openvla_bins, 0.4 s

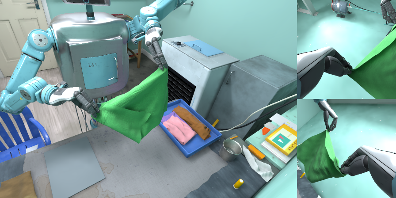R -176 41 555, 73 64 25, 59 -40 -70, 0, tips 15 38 125, 21 47 125, 2 47 126. L 47 -111 559, 41 91 4, 18 -12 98, 0, tips 12 -41 125, 21 -46 124, 6 -49 126. Base. Camera 814, 9 -77 -64

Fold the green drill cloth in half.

127 136 134 133 144 131 0 128 128 128 128 128 128 128 128 128 118 122 102 136 143 78 0 128 128 128 128 128 128 128 128 128 128 128 128
